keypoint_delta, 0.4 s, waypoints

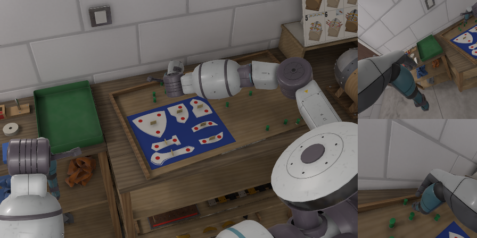R -27 1159 1346, -19 88 43, 31 -36 88, 10, tips 21 37 153, 23 80 155, 9 54 93. L -350 912 652, 0 100 0, 45 0 -89, 119, tips 21 14 152, 30 -130 154, 6 -130 154. Base. Camera 1221, 1 72 69, 100 -1 0

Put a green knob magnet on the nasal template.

R495500501513501504488499496t500500500i500500500m500500500 L500500500500500500500500500 B500500500
